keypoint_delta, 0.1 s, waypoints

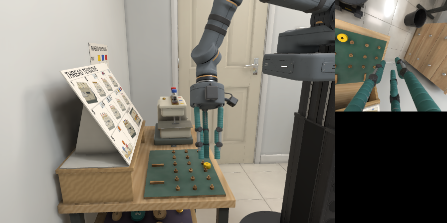R 109 281 560, -3 91 -42, 88 -18 -45, 35. Base. Camera 413, -1 26 96, 100 2 0

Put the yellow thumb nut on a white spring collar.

R503513490489498502496508512 B500500500
